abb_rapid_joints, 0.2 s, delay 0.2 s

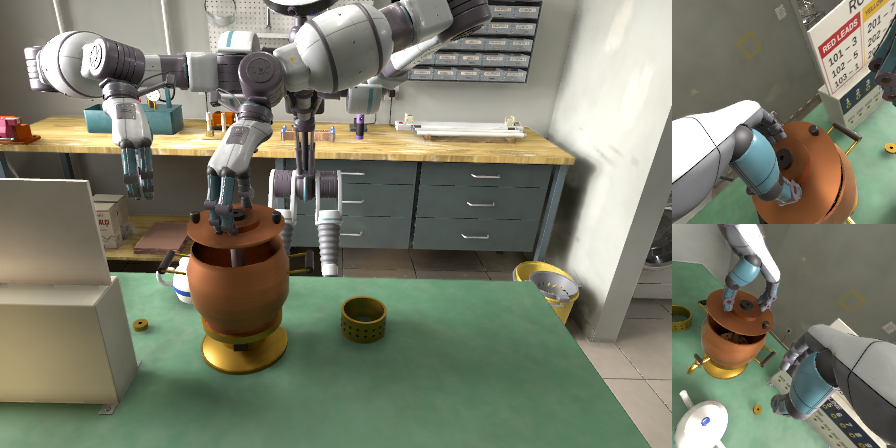R joints 118 72 -86 121 76 -65 35, 654 -289 1147, 1 0 -100, 95 31 1, 46, tips 21 25 153, 29 91 154, 6 91 154. L joints 139 20 -116 101 75 -56 75, 749 -90 1130, -1 1 -100, -97 24 1, 79, tips 21 -7 153, 30 -106 155, 5 -106 154. Torso joints 485. Base. Camera 1518 78 1482, -90 2 -43, 1 100 2
T_ROB_R: MoveAbsJ [117.6,72.2,-85.8,121.4,75.9,-65.4,34.6], vmax, fine, tool0;
T_ROB_R: g_MoveTo 45.7;
T_ROB_R: Set_thumb [21.4,25.0,153.1];
T_ROB_R: Set_index [29.4,91.0,154.4];
T_ROB_R: Set_middle [5.6,91.1,153.9];
T_ROB_L: MoveAbsJ [139.2,20.0,-116.0,101.1,75.3,-55.9,75.1], vmax, fine, tool0;
T_ROB_L: g_MoveTo 78.7;
T_ROB_L: Set_thumb [21.1,-7.0,153.2];
T_ROB_L: Set_index [29.6,-106.4,154.5];
T_ROB_L: Set_middle [5.4,-105.9,154.2];
Set_torso [485.1];
Set_base [0.0,0.0,0.0];

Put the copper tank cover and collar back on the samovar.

T_ROB_R: MoveAbsJ [117.6,72.2,-85.8,121.4,75.8,-65.4,34.6], vmax, fine, tool0;
T_ROB_R: g_MoveTo 45.5;
T_ROB_R: Set_thumb [21.8,25.7,152.8];
T_ROB_R: Set_index [29.4,91.1,154.4];
T_ROB_R: Set_middle [5.7,91.8,153.9];
T_ROB_L: MoveAbsJ [139.0,20.2,-115.9,101.4,74.6,-55.4,75.9], vmax, fine, tool0;
T_ROB_L: g_MoveTo 64.2;
T_ROB_L: Set_thumb [22.3,-31.1,152.1];
T_ROB_L: Set_index [29.1,-90.0,153.6];
T_ROB_L: Set_middle [5.9,-96.1,153.1];
Set_base [-0.1,-0.1,0.0];
